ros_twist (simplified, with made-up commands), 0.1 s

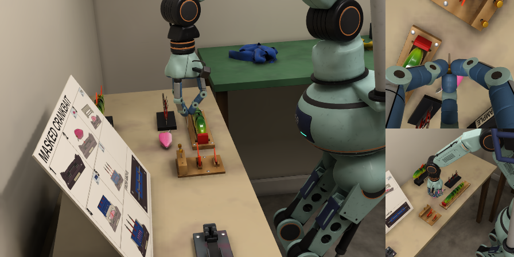R 421 212 960, 1 1 -100, 100 2 1, 3, tips 0 -10 146, 8 5 146, -7 4 146. Base. Camera 478 1419 1398, -5 -93 -38, -100 8 -6

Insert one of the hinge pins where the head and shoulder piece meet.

twist: {linear: {x: -0.043, y: -0.223, z: 0.002}, angular: {x: 0.00, y: 0.00, z: 0.00}}
gripper: {position: 0.000}
thumb: {thumb_x: 0.000, thumb_y: 0.000, thumb_z: 0.000}
index: {index_x: 0.000, index_y: 0.000, index_z: 0.000}
middle: {middle_x: 0.000, middle_y: 0.000, middle_z: 0.000}
cmd_vel: {linear: {x: 0.000, y: 0.000}, angular: {z: 0.00}}
